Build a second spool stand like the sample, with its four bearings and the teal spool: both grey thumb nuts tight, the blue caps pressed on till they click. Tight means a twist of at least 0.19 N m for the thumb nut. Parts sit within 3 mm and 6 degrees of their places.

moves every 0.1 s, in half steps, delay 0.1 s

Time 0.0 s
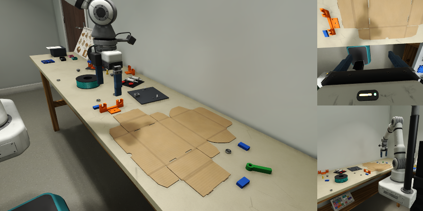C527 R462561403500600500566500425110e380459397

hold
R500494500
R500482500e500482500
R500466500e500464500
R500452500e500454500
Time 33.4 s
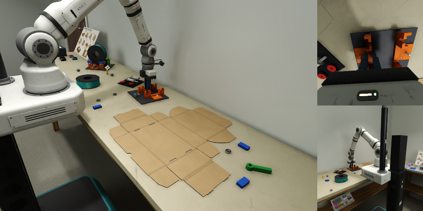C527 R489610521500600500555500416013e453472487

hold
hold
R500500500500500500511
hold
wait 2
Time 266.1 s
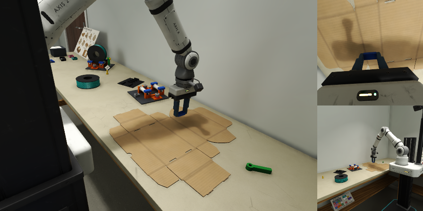C527 R528597432500600500418500443038e476468401

R461496568
R454496580
R447494593
R440492606
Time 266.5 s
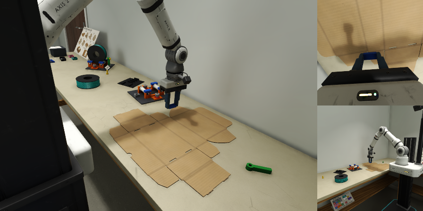C527 R518596450500600499417500444038e469468412

R436492610501502502500
R433492614
R433492614
R433494614
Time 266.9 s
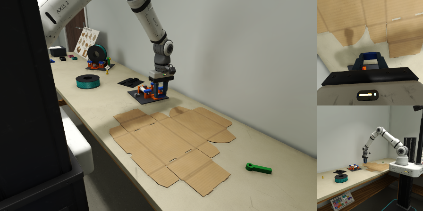C527 R506594471500600499417499445038e463470420

R435494613
R436496615502502499500
R435498613
R437502608
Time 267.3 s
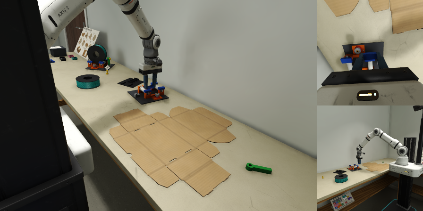C527 R493593494500600499416500446038e454476432

R442508600
R455516578
R469520552
R486512525
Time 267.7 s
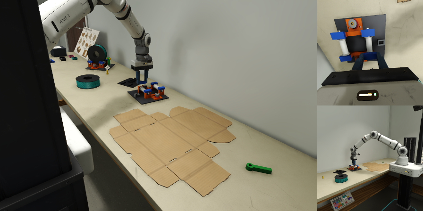C527 R482596513500600499416500446038e448485442

hold
hold
hold
hold
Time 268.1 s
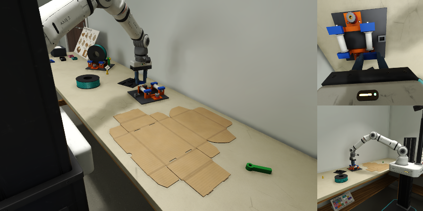C527 R481597515500600500416500446038e447488444

hold
hold
R500500500
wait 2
R498504501495500494500
R496508502490500485500
R495512503488500481500
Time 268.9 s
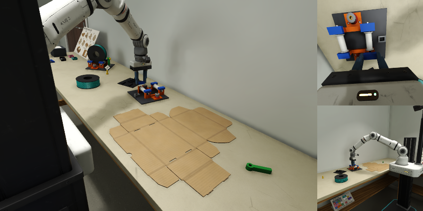C527 R481598515505600497416502446038e445489445

R495510503489500483500
R498510501494500489500
R500510500497500495500
R500508500
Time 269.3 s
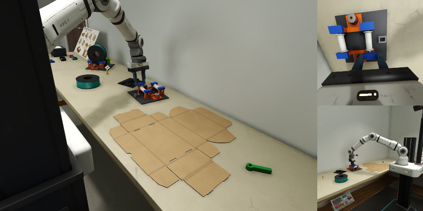C527 R480600515513599492416506445038e443491448

R500504500
R503502501
R506500499
R510500497
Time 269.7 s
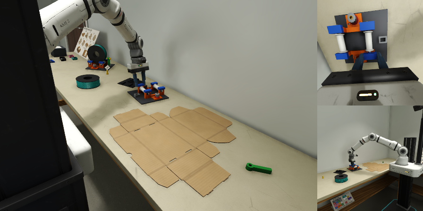C527 R480601515513599491416506445038e443492448

R508500498501500502500
R506500499505500506500
R506502499509500513500
R504504500510500515500
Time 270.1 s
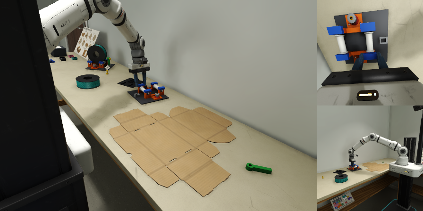C527 R481601515509599493416504446038e444492448

R504504500509500513500
R502506499506500508500
R500506500505500504500
R500508500
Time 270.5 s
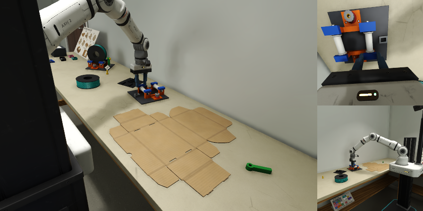C527 R481602515501600499416500446038e447491446

R500510500
R500514500
R500516500
R500516500
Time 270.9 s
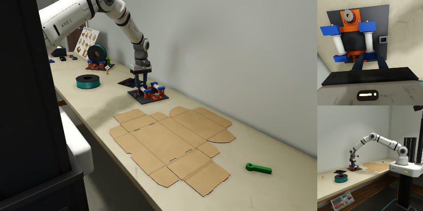C527 R481602515501600500416500446038e448491446

hold
hold
R500508500
R500502500500500500511
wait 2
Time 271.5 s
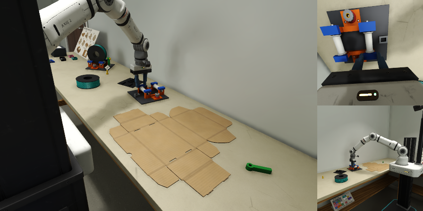C527 R481602515501600500416501446038e447491445

hold
R500498500
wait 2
R502478499500500500487
R503460494499496498500
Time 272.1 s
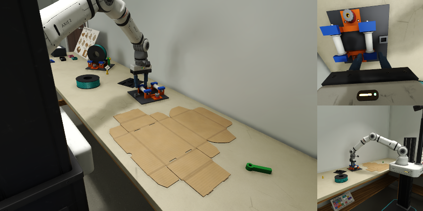C527 R481602515501600500416501446049e447490445

R517452476496482493500
R532462454493466486500
R553470432487448480500
R564478415479434477500
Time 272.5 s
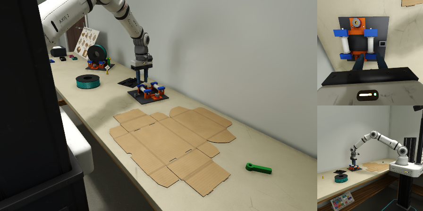C527 R486593509508600497426504433036e447481440

R568486406473428478500
R570492405469428480500
R570496405467428484500
R572498404466428486500
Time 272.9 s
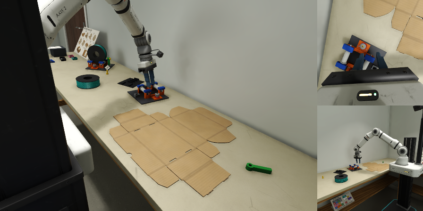C527 R498591492524596489463498407036e448476435

R571502402463428490500
R571502402461428491500
R572502404459430494500
R573502403458430497500
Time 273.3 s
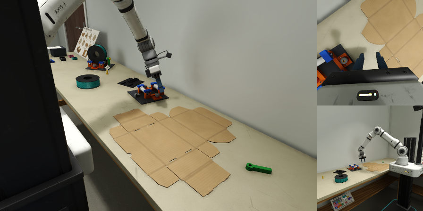C527 R512591472539590482512475404036e453471429

R574502400457432500500
R573502399455432501500
R573500399456432503500
R575502398455432505500
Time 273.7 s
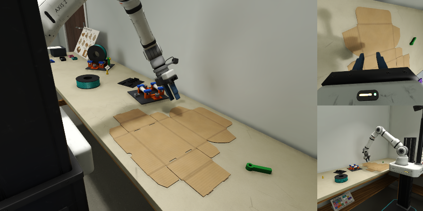C527 R527591452550584477554450432036e460469422

R576500395454434506500
R578502394454436506500
R579500396454436506500
R578502394453436509500
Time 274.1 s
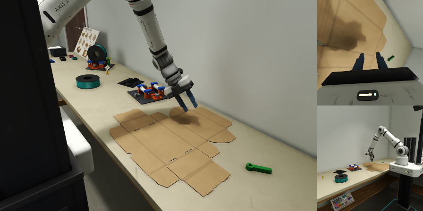C527 R544592428558578477579439490036e471468409

R578502394453436509500
R578502394453438509500
R578502394452440507500
R578502394452440507500
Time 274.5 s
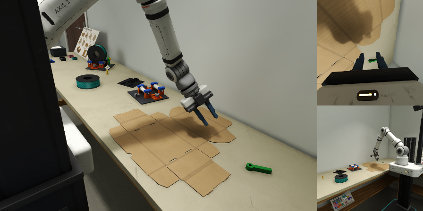C527 R560592406563575479574451545036e480470396

R578506394450440508500
R578510394450440508500
R573518401452444507500
R566524409456450507500
